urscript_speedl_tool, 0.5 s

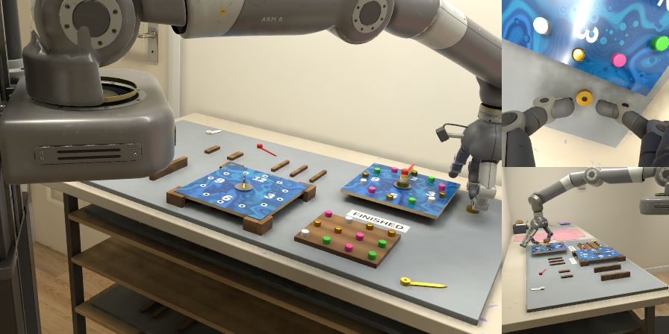R 490 454 1029, 0 100 0, 22 0 98, 27, tips 0 -27 158, 30 125 157, 0 24 160, -30 122 159. Base. Camera 487, 2 36 93, 100 -6 0

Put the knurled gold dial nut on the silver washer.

speedl(in_tool([-0.001, 0.000, 0.022, 0.00, 0.00, 0.00]), a=5)
rq_move(227)
set_thumb([0.000, 0.010, -0.001])
set_index([0.000, 0.000, 0.000])
set_middle([0.000, -0.011, 0.000])
set_ring([0.000, -0.002, 0.002])
set_base([0.000, 0.000, 0.000])
